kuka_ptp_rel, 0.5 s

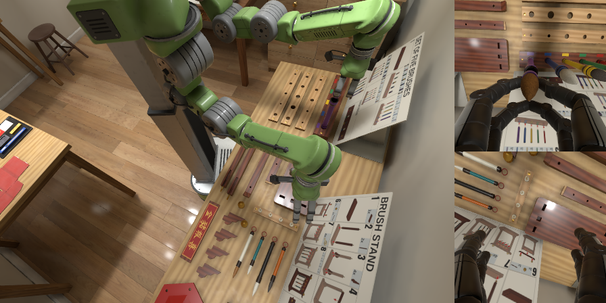R joints 39 -25 97 45 113 156 -17, 383 -446 178, 0 0 -100, 0 100 0, 126, tips 18 -74 147, 18 74 147, -18 74 147, -18 -74 147. L joints -33 32 61 20 61 -149 -20, 547 -99 241, 0 0 -100, 39 92 0, 17, tips 18 15 145, 18 -18 146, -18 -6 142, -18 4 141. Torso joints 709. Base. Camera 279 -664 866, -16 47 -87, 99 7 -15

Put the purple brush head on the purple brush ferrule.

L: PTP_REL {A1 0.69, A2 -2.65, A3 -2.41, A4 3.77, A5 -1.68, A6 3.62, A7 -3.17}
L: GRIP(2.1)
